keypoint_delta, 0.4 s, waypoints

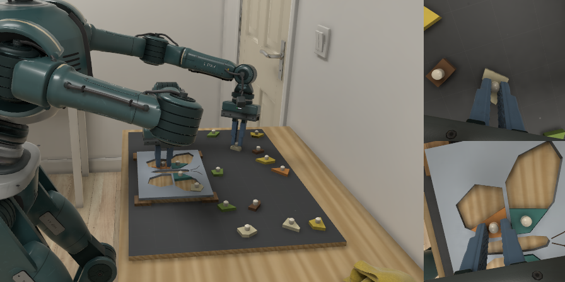R -112 527 1149, -6 97 22, 98 1 22, 18. L 99 537 1340, -7 98 -19, -94 0 35, 11. Base. Camera 571, 1 37 93, 100 -4 0

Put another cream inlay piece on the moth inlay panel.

R504482498500499501500499501 L501482500507499498488499504 B500500500
